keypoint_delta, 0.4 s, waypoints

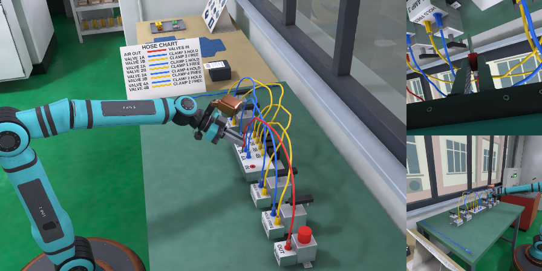R 75 818 1181, 85 51 -17, 21 -2 98, 13. Base. Camera 1001, -4 55 83, 100 7 0

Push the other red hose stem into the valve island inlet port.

R530579521515484527506486503 B500500500
